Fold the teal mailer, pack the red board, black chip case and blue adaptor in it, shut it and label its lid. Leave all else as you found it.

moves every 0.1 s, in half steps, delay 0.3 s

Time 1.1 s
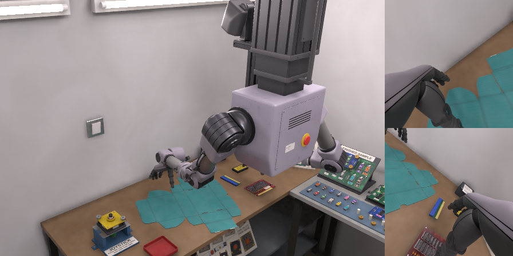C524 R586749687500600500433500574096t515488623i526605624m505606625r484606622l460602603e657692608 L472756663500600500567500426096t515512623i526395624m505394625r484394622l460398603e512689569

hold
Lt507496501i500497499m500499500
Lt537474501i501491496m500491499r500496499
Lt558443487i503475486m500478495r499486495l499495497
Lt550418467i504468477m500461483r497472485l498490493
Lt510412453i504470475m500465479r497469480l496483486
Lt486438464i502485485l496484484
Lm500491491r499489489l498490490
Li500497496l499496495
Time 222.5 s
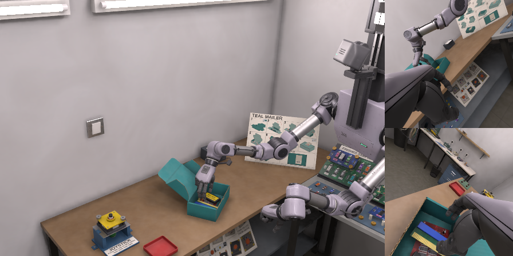C524 R524757638499600498448498414056t515511625i524582625m505582626r489540566l473537559e613714677 L590752574493599515540517410022t515479624i523428625m505456574r489460566l473462559e668728579

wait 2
Lt500504500i500495501m500500504r500500501
Lt500514502i501487502m500497521r500502513l501502506
Lt500524501i502475501m500476542r500489539l500499527
Lt501525499i502475499m500452544r497453553l496475546
Lt500520497m500443528r495436540l489443539
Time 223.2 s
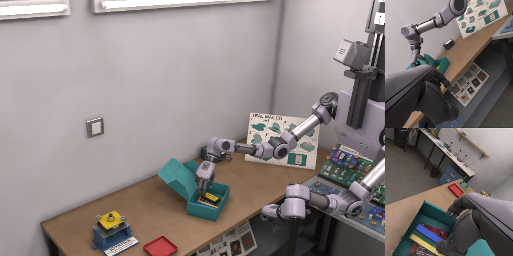C524 R524752638499600498449498414056t515511625i524582625m505582626r489540566l473537559e613713677 L590752574493599515540517410022t515479624i523428625m505456574r489460566l473462559e668728579

Li501490497m500460509r496453516l488441517
Lm500480500r498476501
Lr499489498l497484494
Ri500501500 Li500499500
Rt516507501i501511499m500505500r500500501 Ll499496498
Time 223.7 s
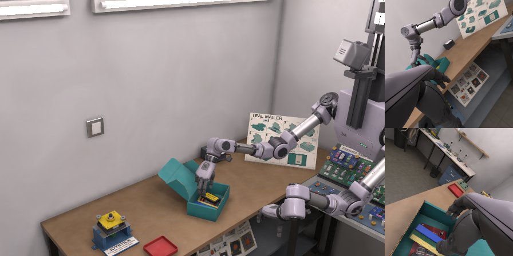C524 R524752638499600498449498414056t515511625i524582625m505582626r489540566l473537559e612713677 L590752574493599515540517410096t515510624i526397625m505400626r485404623l464414609e668728579

Rt543530493i503529495m500517501r500499516l500500506 Lr500499500
Rt553554477i505549481m500543496r499526547l499509530
Rt536569460i505546475m500555484r494577547l491546544
Rt498566457i503525483m500545481r492598517l485575525
Rt485542472i501510491m500524485r493575487l485570499
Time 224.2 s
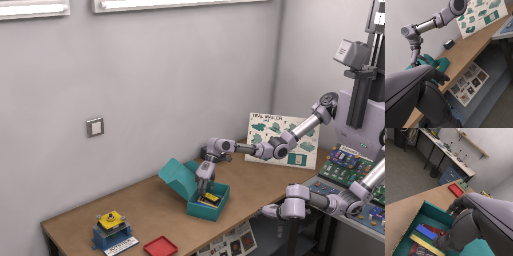C524 R524752638499600498448498414058t534519625i525595624m505589626r489539570l473537561e612713677 L590752574493599515540517410096t515512623i526394624m505394625r484394621l460398603e668728579

Rt485519488i501505494m500510491r497532482
Rt493504500i500501500m500497502r499510491
Rt495493509i499493507m500450520r502479513l501497502
Rt489486515i497478517m500403499r507423513l509459514
Rt481480515i497474518m500405458r509399475l516424492
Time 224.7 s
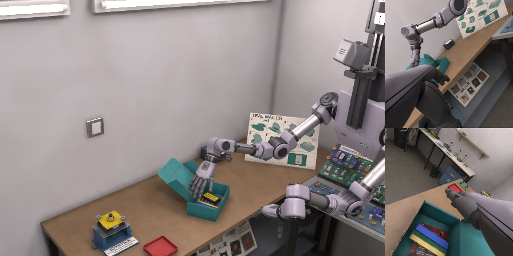C524 R524752638499600498449498414028t560601576i530640601m505648608r481638604l457615593e612713677 L590752574493599515540517410096t515512623i526395624m505394625r484394622l460398603e668728579

Rt480483509i498481512m500444442r505427441l514430460
Rt487491504i499490505l507462454
Rt495495502i499495502
Rt497497502m500500493r500501494
Rm500501495l500501495 Li500499499m500508500r500504500l501505502
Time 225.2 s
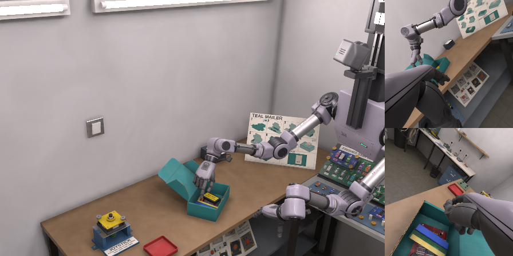C524 R524752638499600498448498414000t540583593i527615619m505541581r489538584l472542585e613713677 L590752574493599515540517410096t515512623i526395624m505394625r484394622l460398603e668728579

Rt498499500 Li500503501m500514501r501513502l502511505
Li499509503m500514501r501514502l502511505
Lm500514500r501514502l502511504
Lm500513500r501514501
Lm500512500r501512500l501503501
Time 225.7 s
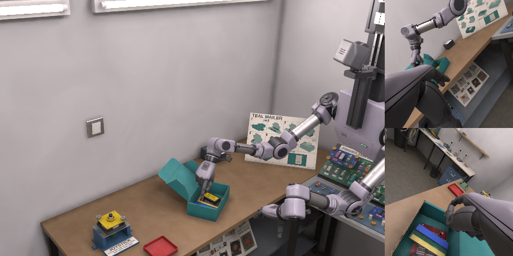C524 R524752638499600498449498414000t533578595i527610621m505540564r489538559l473536555e613713677 L590752574493599515540517410096t515512623i526397625m505401625r484399622l461403606e668728579

Lm500510500r501509499l501503500
Lm500507500r500506498
Lr500504498l500502500
Lr500503499l501504500
hold
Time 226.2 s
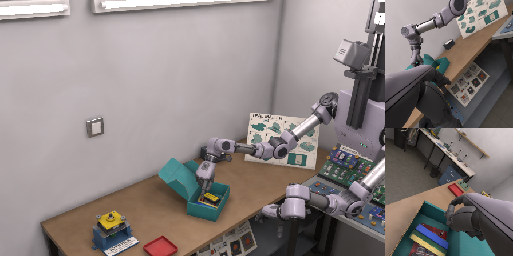C524 R524752638499600498449498414000t532578595i527610621m505540564r489538559l473536554e612713677 L590752574493599515540517410084t515512623i525405628m505421626r486420624l464414610e668728579

Ll501504500
Ll501504500
R505502498500498500500 L496500498500498500500l501504500
R532510490496486500500 L479496493504486497500
R562520481491474500500 L462492487506472497500
R576528477488468501500 L455490483507464495500
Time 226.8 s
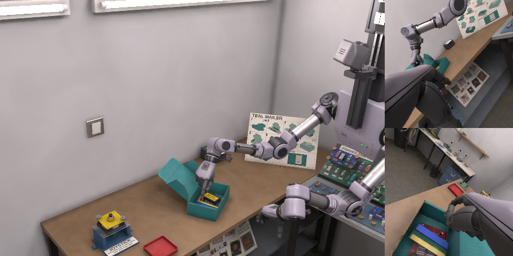C524 R524752638499600498449498414000t532578595i527610621m505540564r489538559l473536554e612713677 L589752574493599515540517410082t515512623i525405628m505425626r487424622l465422610e668728579

R577528475488466501500 L453490482509462496500
R577526475488466498500 L452490484509464496500
R575526474488468498500 L455490483506466497500
R577526475489468499500 L452490484506464497500
R575526474489468499500 L454492485506464497500
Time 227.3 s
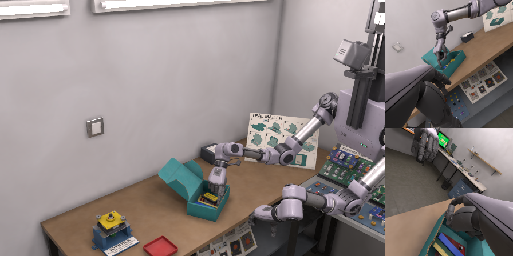C524 R541758632499599489472490405000t532578595i526610621m505540564r489538559l473536554e621723679 L579750570492598520564520426082t515512623i525405628m505425626r487424622l466424610e665725577

R575526474488466498500 L452490484506464497500
R577526475488466498500 L452490484507464495500
R577526475488468501500 L452490484509464496500
R575528474488468501500 L454490485508464498500
R575526474489466499500 L454490485506464497500
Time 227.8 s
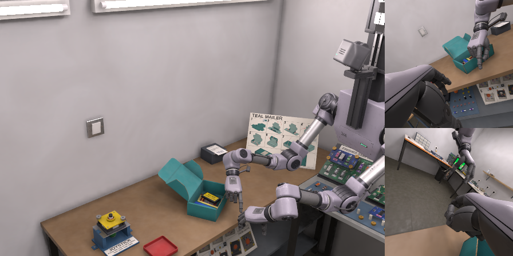C524 R562765625505598479502479402000t532578595i526610621m505540564r489538559l473536554e631731680 L566747566489597524586521453082t515512623i525405628m505425626r487424622l466424610e661721577

R574526476489466499500 L456492486506466497500
R573526473489468499500 L472494489504478497500
R569524476489470499500
R544514485492482498500
hold
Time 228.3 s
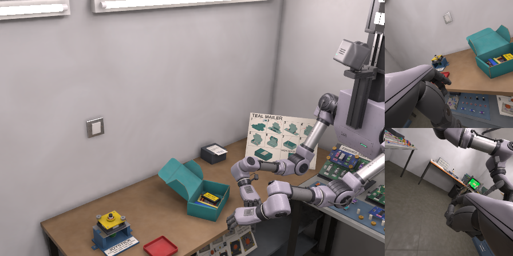C524 R582772618511595472532470410000t532578595i526610621m505540564r489538559l473536554e641736677 L553745562485595527597519484082t515512623i525405628m505425626r487424622l466424610e655715578

R499500502500498500500
hold
hold
hold
hold
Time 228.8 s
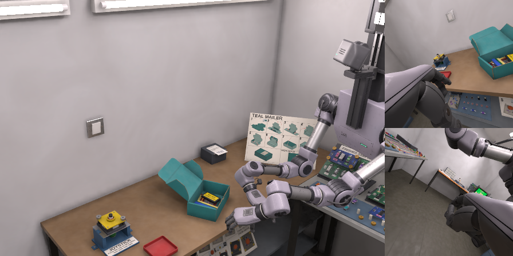C524 R590775615515594469542465416000t532578595i526610621m505540564r489538559l473536554e645737675 L553745562485595527597519485082t515512623i525405628m505425626r487424622l466424610e655714579

R500496500 L500494500
R500482500e500482500 L500482500e500482500
R501466498e500464500 L500466500e500464500
R498454499e499456497 L498454499e500456500
R500448500e498458499 L500450500e500456500
R500452500e500458500 L500452500e500458500
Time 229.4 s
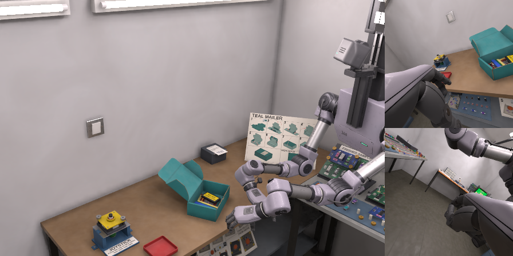C524 R590772615515594469542466416000t532578595i526610621m505540564r489538559l473536554e645736675 L553742562485595527597519485082t515512623i525405628m505425626r487424622l466424610e655713579

R500460500e500458500 L500458500e500460500
R500474500e500460500 L500474500e502462501
R500488500 L500490500
hold
hold
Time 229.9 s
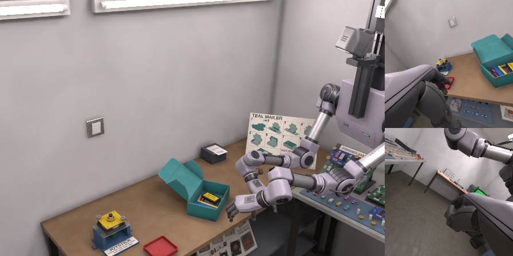C524 R590759615515594469542466416000t532578595i526610621m505540564r489538559l473536554e645724675 L553729562485595526597519485082t515512623i525405628m505425626r487424622l466424610e655701579

hold
hold
B501500499
B507496491
B518490478
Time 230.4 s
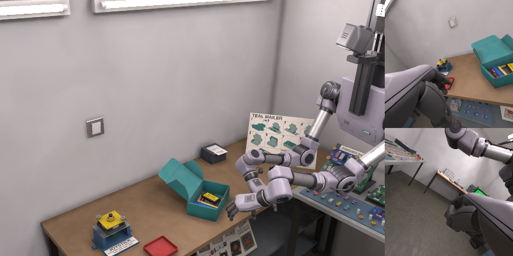C524 R590759615515594469542466416000t532578595i526610621m505540564r489538559l473536554e645722675 L553729562485595527597519485082t515512623i525405628m505425626r487424622l466424610e655698579

B529484463
B539478450
B547474441
B552470433
B554468430
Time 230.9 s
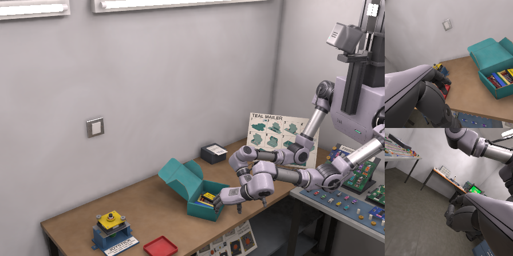C524 R581759623513594468536466413000t532578595i526610621m505540564r489538559l473536554e639722679 L540729573487595527596519479082t515512623i525405628m505425626r487424622l466424610e642698583

B553469432
B549472437
B544475443
B536480454
B525486468
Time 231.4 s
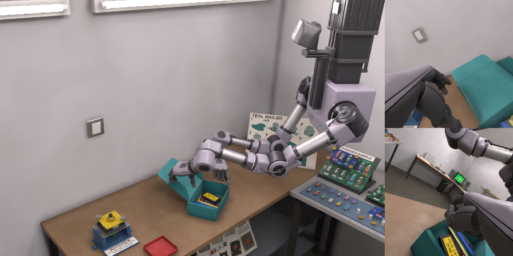C524 R543759666504594466512466407000t532578595i526610621m505540564r489538559l473536554e617722702 L491729628495595530587519454082t515512623i525405628m505425626r487424622l466424610e597698608

B513492482
L505502496
hold
hold
hold
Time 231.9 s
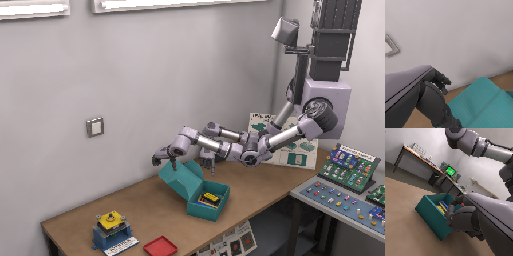C524 R530759691500594466499465406000t532578595i526610621m505540564r489538559l473536554e606722719 L473729660499595530580519443082t515512623i525405628m505425626r487424622l466424610e572698629

hold
hold
hold
R500514504500502500500 L483522502501492498500
R502526510 L470540505502484496500
R502520508 L479530505502488496500
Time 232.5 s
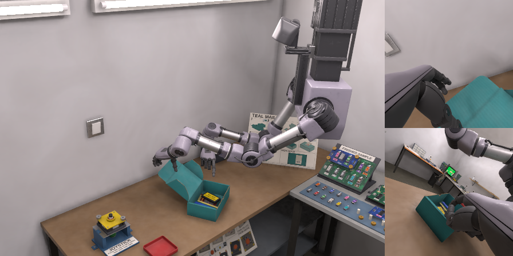C524 R531759690500594466500466406000t532578595i526610621m505540564r489538559l473536554e607722719 L474729659499595530580519443082t515512623i525405628m505425626r487424622l466424610e572698628

L492510502
hold
R500502500
hold
R500502500
